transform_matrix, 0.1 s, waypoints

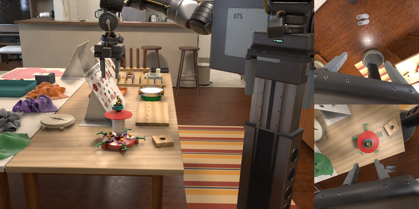R 411 -454 320, 0 0 -100, -60 80 0, 46. L 544 294 429, 0 0 -100, 0 -100 0, 110. Base. Camera 1126 558 597, -66 -69 -31, -72 69 2
right matrix: -0.801 -0.598 0.002 0.411 -0.598 0.801 0.003 -0.454 -0.004 0.001 -1.000 0.320; gripper: 0.046
left matrix: 1.000 0.000 -0.001 0.544 0.000 -1.000 0.000 0.294 -0.001 0.000 -1.000 0.429; gripper: 0.110
base: 0.000 0.000 0.000

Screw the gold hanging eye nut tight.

done
